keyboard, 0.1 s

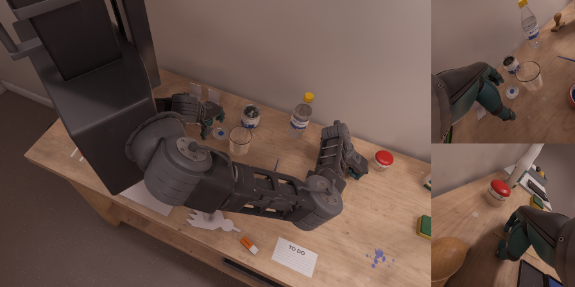R 485 981 508, 0 100 0, 92 -1 -38, 12, tips 17 27 106, 18 66 108, 6 43 74, -10 40 66. L -9 844 607, 1 100 1, -58 1 -81, 78, tips 15 0 125, 21 -93 126, 4 -93 126, -12 -94 122. Base. Camera 979, 0 84 54, 100 0 0

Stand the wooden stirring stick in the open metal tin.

R> f2 w1 L> x1
